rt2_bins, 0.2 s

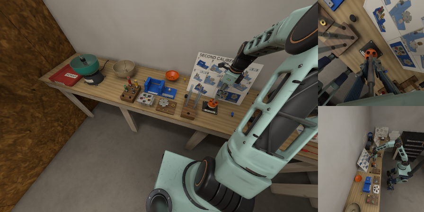R 540 -68 158, 0 -1 -100, 91 -42 0, 17. Base. Camera -12 158 678, 54 18 -82, 32 -95 0

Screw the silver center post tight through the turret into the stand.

0 128 128 128 128 127 44 255 128 128 128
